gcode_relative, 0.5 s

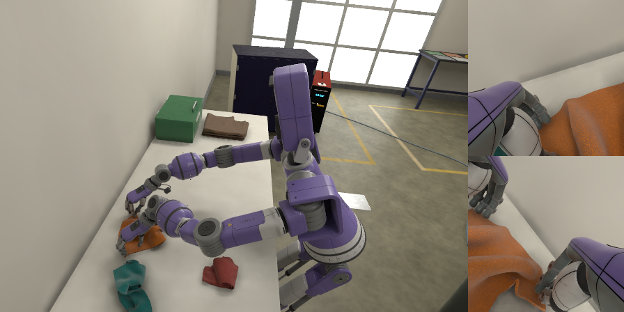R 726 -71 24, 17 12 -98, 81 55 21, 0, tips 13 45 122, 23 52 126, 3 50 126, -13 51 122. L 680 104 21, 6 4 -100, -85 -53 -7, 44, tips 15 -17 125, 21 -77 126, 4 -76 126, -12 -77 122. Base. Camera 318 872 991, -1 -84 -54, -99 -5 9

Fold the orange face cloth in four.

T1 G91 G1 X-0.9 Y-0.3 Z-3.3 A1.7 B-2.4 C-0.3 S0.0
T2 G91 G1 X-0.1 Y-0.6 Z0.0 A0.0 B0.0 C0.0 S44.3
